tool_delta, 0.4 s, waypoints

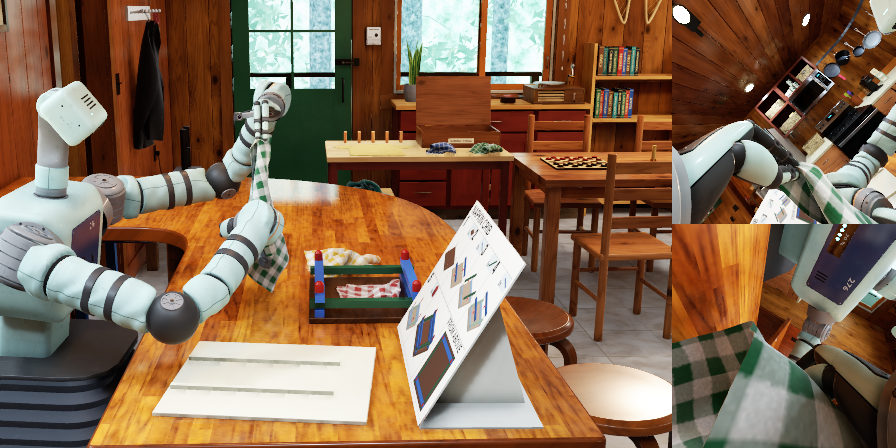R -199 476 1799, 24 33 91, -97 -1 26, 0, tips 11 34 105, 18 38 104, 3 38 105. L -158 259 1777, 0 71 -70, -1 70 71, 0, tips 12 -30 105, 18 -39 104, 3 -38 105. Base. Camera 1626, 0 24 97, 100 0 0

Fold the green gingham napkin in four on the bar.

R491507491505506509500t505529485i497483491m501490494 L498498499496499500500t504469484i497517490m501509494 B500500500
